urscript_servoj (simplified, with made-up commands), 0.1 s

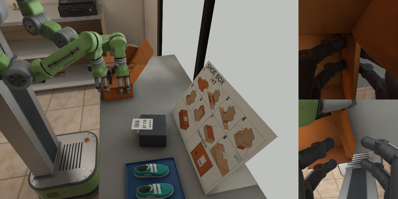R joints -10 -45 77 81 138 134 -114, 398 -113 102, 10 14 -98, -22 -96 -16, 36, tips 18 -26 147, 18 26 147, -18 26 147, -18 -26 147. L joints -30 -1 58 42 156 111 -92, 486 -99 45, 1 -25 -97, 5 -97 25, 3, tips 18 10 146, 18 -9 145, -18 -9 145, -18 10 145. Torso joints 720. Base. Camera 483 -938 658, 12 77 -63, 98 -18 -2
right: servoj([-0.1669, -0.7868, 1.3468, 1.4124, 2.4042, 2.3402, -1.9965])
right: rq_move(183)
right: set_thumb([0.018, -0.026, 0.147])
right: set_index([0.018, 0.026, 0.147])
right: set_middle([-0.018, 0.026, 0.147])
right: set_ring([-0.018, -0.026, 0.147])
left: servoj([-0.5238, -0.0148, 1.0078, 0.7386, 2.7268, 1.9443, -1.6130])
left: rq_move(249)
left: set_thumb([0.018, 0.010, 0.146])
left: set_index([0.018, -0.009, 0.145])
left: set_middle([-0.018, -0.009, 0.145])
left: set_ring([-0.018, 0.010, 0.145])
set_torso([0.720])
set_base([0.000, 0.000, 0.0000])

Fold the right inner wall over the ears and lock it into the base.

right: servoj([-0.1186, -0.7524, 1.4098, 1.2785, 2.3852, 2.3905, -2.2124])
right: rq_move(191)
right: set_thumb([0.018, -0.025, 0.147])
right: set_index([0.018, 0.025, 0.147])
right: set_middle([-0.018, 0.025, 0.147])
right: set_ring([-0.018, -0.025, 0.147])
left: servoj([-0.5226, -0.0171, 1.0076, 0.7414, 2.7311, 1.9415, -1.6131])
left: rq_move(255)
left: set_thumb([0.018, -0.014, 0.132])
left: set_index([0.018, 0.025, 0.124])
left: set_middle([-0.018, 0.024, 0.125])
left: set_ring([-0.018, -0.023, 0.124])
set_base([0.000, 0.000, 0.0001])
